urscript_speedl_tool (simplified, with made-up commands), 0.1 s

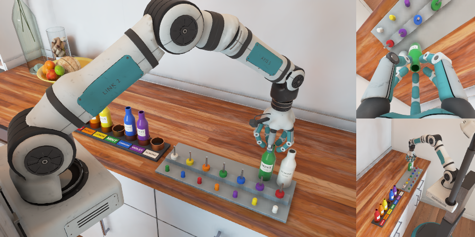R 307 611 733, 0 100 0, 47 0 88, 36, tips 0 -25 147, 25 -8 147, 15 21 146, -15 21 147, -25 -8 147. Base. Camera 774, -1 57 82, 100 1 0

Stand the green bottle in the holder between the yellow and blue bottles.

speedl(in_tool([-0.001, 0.001, 0.047, 0.00, 0.00, 0.00]), a=5)
rq_move(220)
set_thumb([0.000, -0.009, 0.000])
set_index([0.017, -0.005, 0.001])
set_middle([-0.007, -0.019, 0.001])
set_ring([-0.013, 0.017, 0.001])
set_little([-0.017, -0.014, 0.001])
set_base([0.000, 0.000, 0.00])
